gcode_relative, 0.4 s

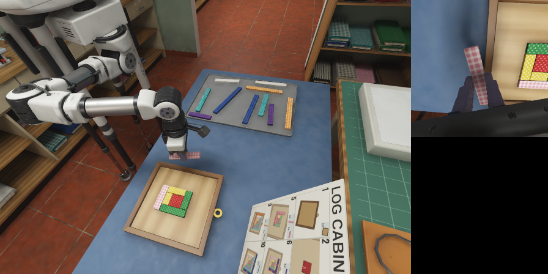R 647 -166 90, -1 1 -100, 52 -86 -1, 20. Base. Camera 958 -429 638, -40 50 -77, 84 54 -9

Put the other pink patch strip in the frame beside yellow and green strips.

G91 G1 X19.9 Y-63.8 Z-7.5 A-0.2 B-0.1 C-12.7 S0.2
